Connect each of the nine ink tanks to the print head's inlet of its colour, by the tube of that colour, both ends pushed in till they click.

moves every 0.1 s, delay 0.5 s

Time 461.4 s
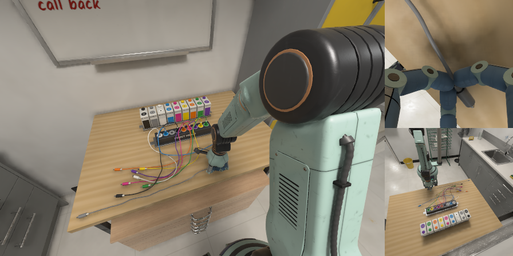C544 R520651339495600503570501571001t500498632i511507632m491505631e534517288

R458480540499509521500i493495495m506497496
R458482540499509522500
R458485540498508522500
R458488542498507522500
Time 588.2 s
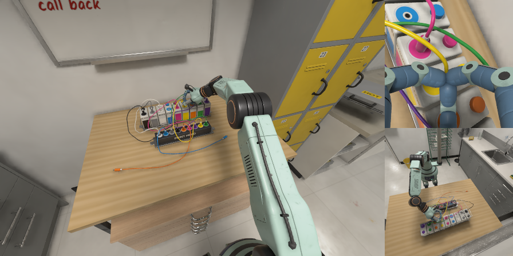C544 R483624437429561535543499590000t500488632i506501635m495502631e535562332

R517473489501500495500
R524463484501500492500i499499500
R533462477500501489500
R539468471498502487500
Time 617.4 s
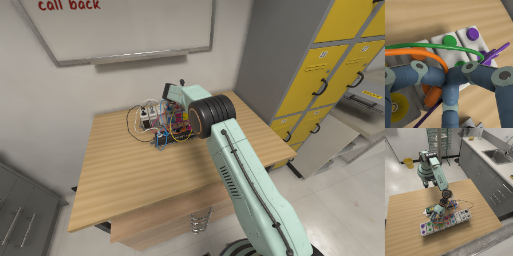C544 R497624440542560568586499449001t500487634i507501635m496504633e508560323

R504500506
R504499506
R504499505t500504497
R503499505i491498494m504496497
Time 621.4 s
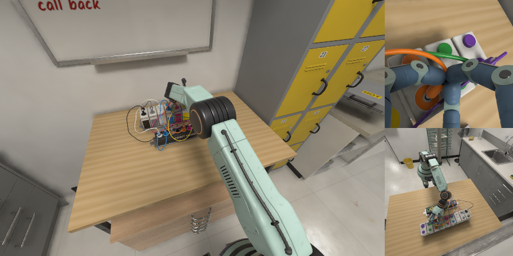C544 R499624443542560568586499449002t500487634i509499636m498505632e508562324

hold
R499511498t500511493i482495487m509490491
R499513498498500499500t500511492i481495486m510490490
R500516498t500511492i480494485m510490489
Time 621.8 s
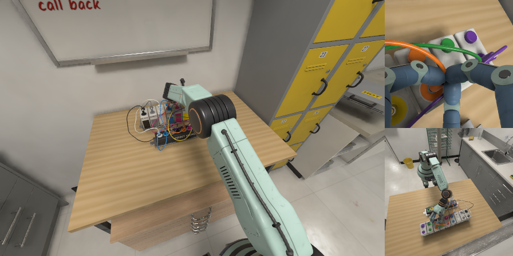C544 R497623441542560569586500449002t500487634i508499635m498505632e508560323

R500518499t500511493m510489489
R500521499t500512493m511489488
R501523499t500512492i479494485m511489487
R502521500t500513492i479494485m511489487
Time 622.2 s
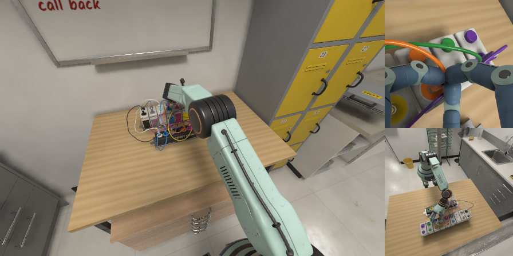C544 R497623440541560569586500449002t500487633i508499635m498505632e508560323

R502519500i478494484m512489486
R503511501
R503502501t500514491i477493483m513488485
R503500502
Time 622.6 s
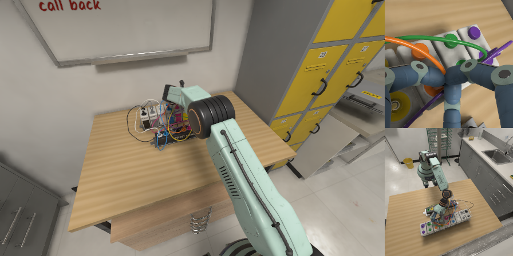C544 R496625440541559569586500449001t500488632i508498633m500505632e507561324

Rt500515490i476492481m514487483
R503501501t500516489i476492480m515487482
Ri475492479m515487481
Ri476492479
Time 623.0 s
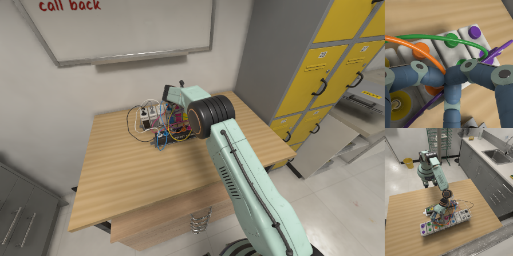C544 R496625440541560569586500449001t500487632i508498633m500505632e507561323

Rt500510492i484495486m508492488
R502500500t500499497i501504495m493501496
R502499500t500491500i513511499m482507500
Rt500489501i515512500m482507501
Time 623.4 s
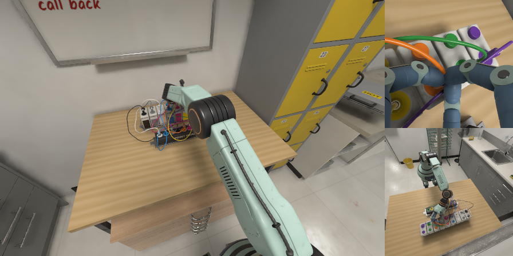C544 R497624439542560568586498449000t500488633i507498633m500505632e508560323

R500498499t500489502i513512502m485506503
R499497499t500496501i505506501m493502502
hold
Ri499499500m499500500
Rt500501500
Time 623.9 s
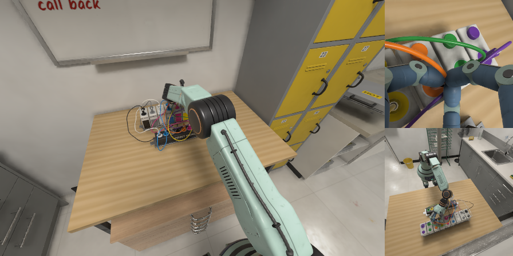C544 R497624439542560568586498449006t500485631i509502630m494506630e508560322

hold
hold
R500500499
R499496496
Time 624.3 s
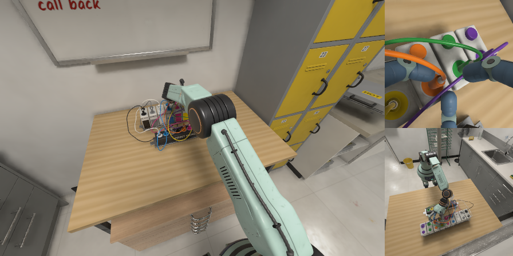C544 R497623439542560568586498449031t500476633i521512632m480511633e508560322

R498490492
R496484487
R495480484
R496479482
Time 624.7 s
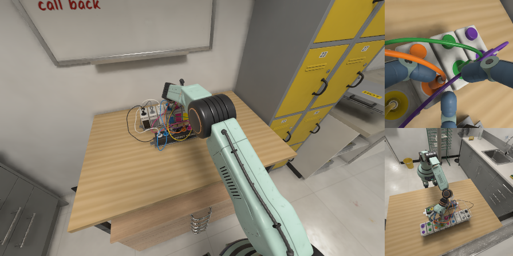C544 R497623439542560568586498449030t500477633i520511632m480511632e508560322

R499479482
R502478482
R504479483
R504483486
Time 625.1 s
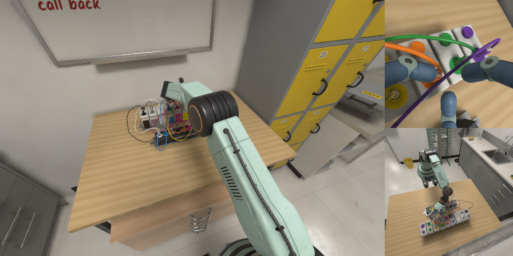C544 R496619436542560568586498449030t500477633i520511632m480511632e508555320

R503488490
R501494495
hold
hold
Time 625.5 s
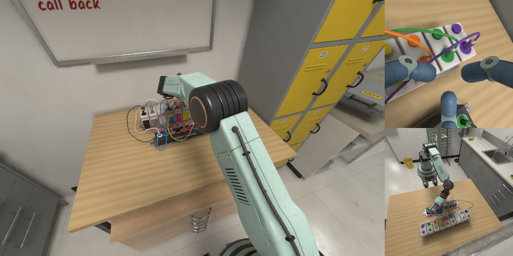C544 R495609428542560568586498449030t500477633i520511632m480511632e509545313

R502496494
R504490487
R507483476
R510480467
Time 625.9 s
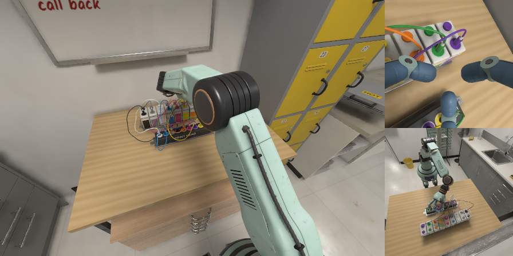C544 R497604423542560568586498449030t500477633i520511632m480511632e511539309

R512482459
R512488455
R512493452
R511498451
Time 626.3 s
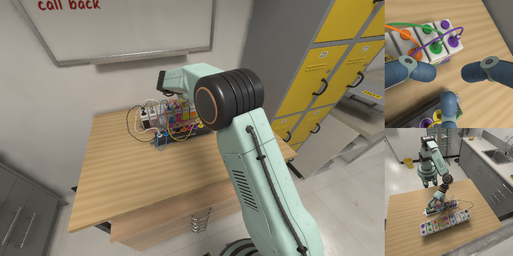C544 R497602421542560568586498449030t500477633i520511632m480511632e512536306

R511500450
R511500451
R511500453
R509501457
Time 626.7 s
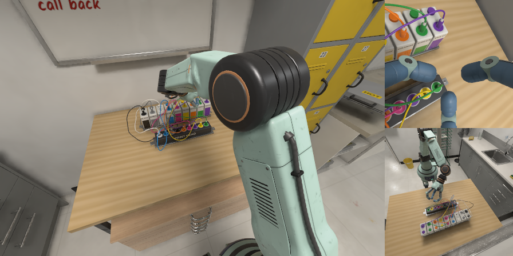C544 R502594404542560568586498449030t500477633i520511632m480511632e518523293

R507501467
R505501479
R502501490
R500500497
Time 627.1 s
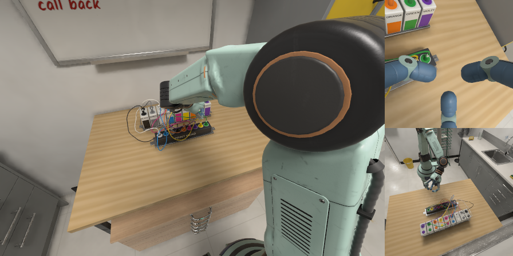C544 R507594382541560569586499449030t500477633i520511632m480511632e526514278

hold
hold
hold
hold
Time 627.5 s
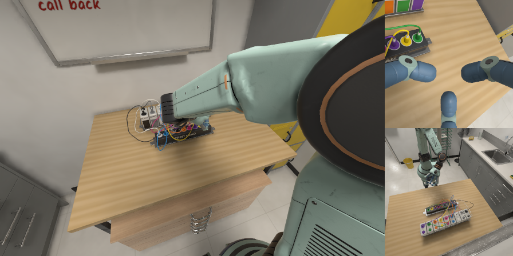C544 R510594368542560568586498449030t500477633i520511632m480511632e532510268

hold
hold
hold
hold
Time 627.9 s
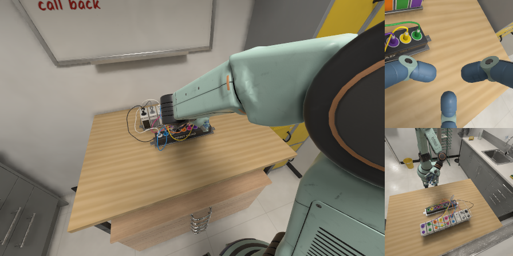C544 R510594367542560568586498449030t500477633i520511632m480511632e532510268

hold
hold
hold
hold
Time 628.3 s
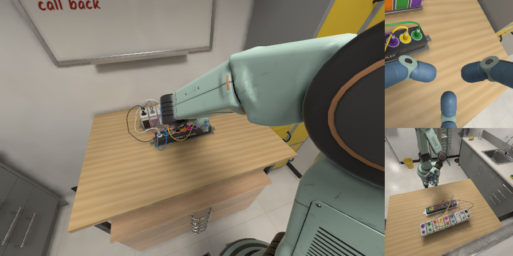C544 R510594367542560568586498449030t500477633i520511632m480511632e532510268

hold
hold
hold
hold
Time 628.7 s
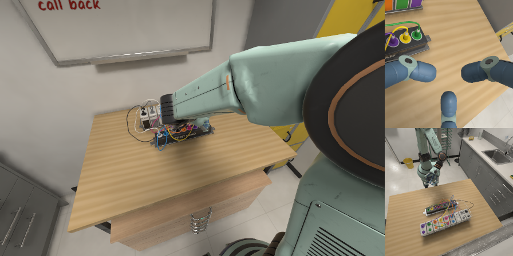C544 R510594367542560568586498449030t500477633i520511632m480511632e532510268

done
